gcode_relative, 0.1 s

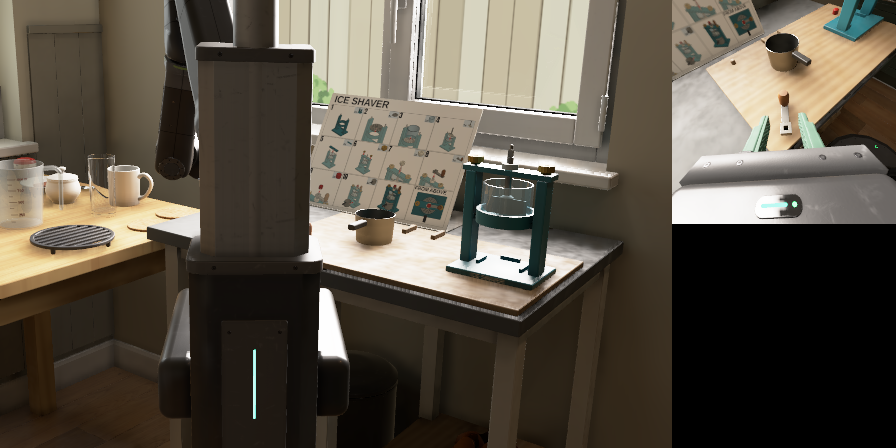R 455 -23 91, 16 -78 -61, -98 -21 1, 41. Base. Camera -1136 -4 505, 96 -9 -27, -9 -100 3

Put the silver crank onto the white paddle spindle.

G91 G1 X0.3 Y-0.6 Z-1.3
